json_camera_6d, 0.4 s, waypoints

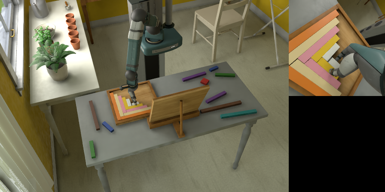R -65 45 1930, 27 93 25, -21 -19 96, 20, tips 15 23 124, 15 72 126, 7 44 74. Base. Camera 2216, -5 -69 -72
{"arm": {"position": [-0.065, 0.045, 1.930], "rotation": [-0.939, 0.310, -0.149, -0.215, -0.192, 0.958], "gripper": 0.020, "thumb": [0.015, 0.023, 0.124], "index": [0.015, 0.072, 0.126], "middle": [0.007, 0.044, 0.074]}, "base": [0.000, 0.000, 0.000]}

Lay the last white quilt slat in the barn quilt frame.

{"arm": {"position": [-0.065, 0.043, 1.931], "rotation": [-0.942, 0.304, -0.143, -0.208, -0.193, 0.959], "gripper": 0.039, "thumb": [0.015, 0.010, 0.124], "index": [0.015, 0.086, 0.125], "middle": [0.007, 0.044, 0.074]}, "base": [0.000, 0.000, 0.001]}
